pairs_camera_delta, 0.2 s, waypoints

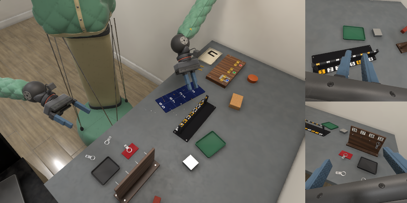R -296 64 805, 87 50 -5, -28 40 -87, 110. L 186 -68 927, 28 96 -1, -92 27 -29, 22. Camera 853, 2 -63 -78

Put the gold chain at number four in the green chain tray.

R: position x=+0 y=+0 z=-1 | L: position x=+0 y=+23 z=+36 rotation rx=+4.6 ry=-3.6 rz=-2.8
